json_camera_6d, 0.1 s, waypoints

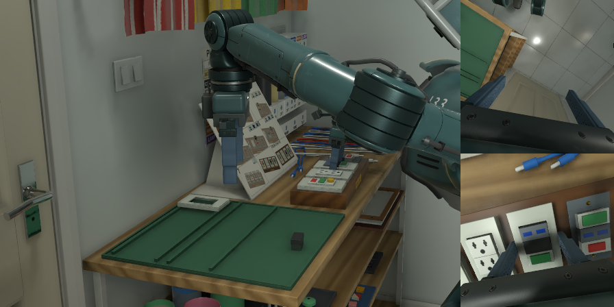R 314 31 1886, -10 95 30, 36 -25 90, 71. L 5 18 1001, 3 97 26, -9 26 -96, 110. Base. Camera 1396, -3 -97 -26
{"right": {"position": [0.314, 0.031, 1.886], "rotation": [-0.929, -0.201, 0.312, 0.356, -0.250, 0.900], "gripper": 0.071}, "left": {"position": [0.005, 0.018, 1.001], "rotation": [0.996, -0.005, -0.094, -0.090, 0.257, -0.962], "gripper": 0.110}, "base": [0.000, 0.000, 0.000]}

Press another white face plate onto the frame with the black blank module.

{"right": {"position": [0.314, 0.031, 1.886], "rotation": [-0.929, -0.196, 0.315, 0.358, -0.252, 0.899], "gripper": 0.061}, "left": {"position": [0.006, 0.019, 1.002], "rotation": [0.996, -0.005, -0.094, -0.090, 0.257, -0.962], "gripper": 0.110}, "base": [0.000, 0.000, 0.000]}
